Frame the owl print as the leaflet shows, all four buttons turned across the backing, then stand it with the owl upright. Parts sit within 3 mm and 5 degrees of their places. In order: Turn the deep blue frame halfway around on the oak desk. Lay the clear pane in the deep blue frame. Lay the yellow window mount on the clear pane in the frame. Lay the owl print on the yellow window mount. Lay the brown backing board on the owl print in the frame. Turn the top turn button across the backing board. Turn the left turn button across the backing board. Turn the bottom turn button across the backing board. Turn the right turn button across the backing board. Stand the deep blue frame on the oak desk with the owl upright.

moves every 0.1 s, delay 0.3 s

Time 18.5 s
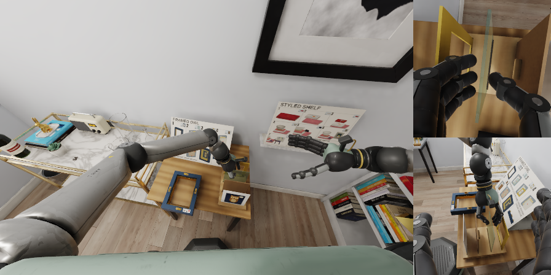C549 R578606319411535528528493596126t500425645i523574647m500574647r477574647e636586221 L536677341542591506486513402011t500516645i523485647m500488647r477486647e439595310

Lt500495500i500506500m500505500r500505500
Lt500497499i500502499m500502499r500501499
Lt500487493i500506496m500507496r500505497
Lt500478487i500511494m500512494r500510495
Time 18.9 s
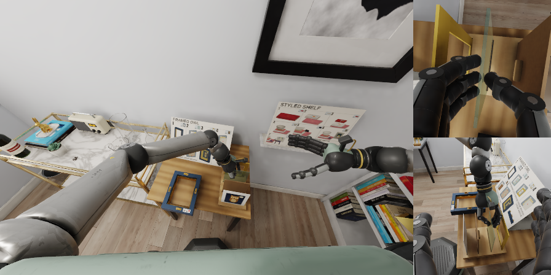C548 R578606319411535528528493596126t500425645i523574647m500574647r477574647e636586221 L536677341542591506487513402001t500511645i523491647m500492647r477492647e439595310

Lt500474484i500513493m500515493r500513494
L500495499t500476485i500513494
L499490499t500476486i500514494m500515493
L499482499
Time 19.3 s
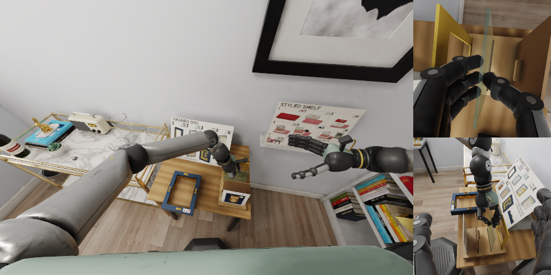C549 R578606319411535528528493596126t500425645i523574647m500574647r477574647e636586221 L536677341542591506487513402000t500509644i523492646m500493647r477493646e439595309

L497476499t500477487m500516492r500513494
L491472500e489487506
L483473502e483486506
L470479504e474489503
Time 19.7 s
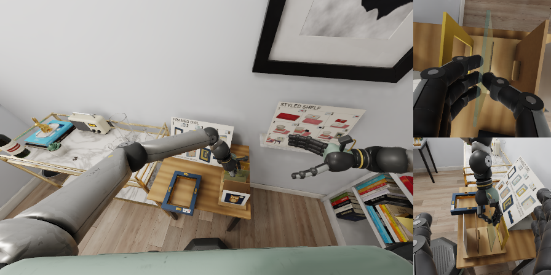C549 R578606319411535528528493596126t500425645i523574647m500574647r477574647e636586221 L536669341542591506487513402000t500508644i523492647m500493647r477493646e438593311

L459486507e466492499
L452491508e462494496
L448494508500499499500e460495493
L449497503502498499500
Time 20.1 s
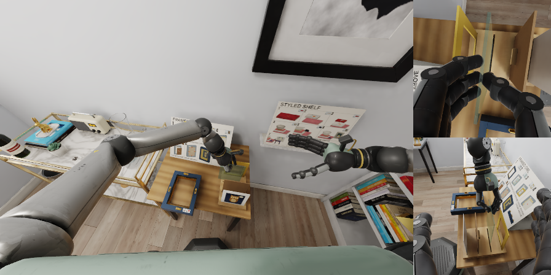C549 R578606319411535528528493596126t500425645i523574647m500574647r477574647e636586221 L524662343542591507487513402000t500508644i523492647m500493647r477493646e426588312

L450499496504496500500
L452500488506494500500
L451501482508491499500
L451501479509490499500e448501464
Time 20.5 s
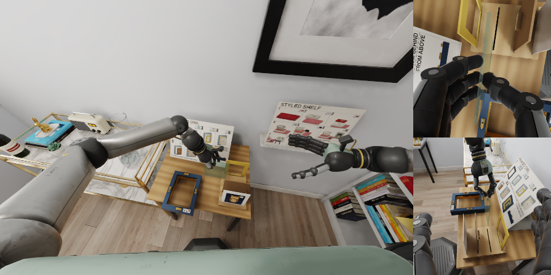C549 R578606318411535528528493596126t500425645i523574647m500574647r477574647e637586221 L503660345542590511490517402000t500508644i523492647m500493647r477493646e406587306

L454502479509490499500e454499462
L457503483508492499500e460498461
L459505487507494500500e466496463
L464506494504496500500e473494470
